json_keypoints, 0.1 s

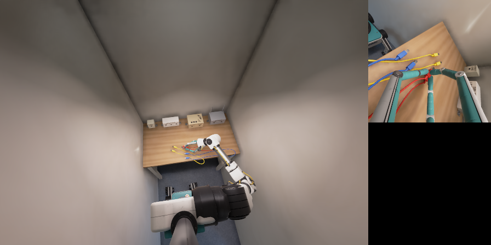R 463 -88 52, 12 76 -64, 91 19 38, 7, tips 0 -10 199, 6 4 196, -9 8 199. Base. Camera 40 -18 1226, 50 -7 -86, -14 -99 0
{"arm": {"points": [448.9, -178.4, 129.8, 450.5, -90.2, 47.3, 474.9, -85.1, 57.6], "thumb": [0.0, -10.0, 199.3], "index": [6.0, 3.7, 196.0], "middle": [-9.4, 8.4, 199.4]}, "base": [0.0, 0.0, 0.000]}

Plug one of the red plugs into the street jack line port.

{"arm": {"points": [448.4, -180.3, 129.1, 454.1, -88.7, 51.1, 472.0, -85.1, 59.2], "thumb": [0.0, 2.0, 195.3], "index": [4.5, 3.6, 195.5], "middle": [0.7, -7.5, 193.5]}, "base": [0.3, -0.1, 0.000]}
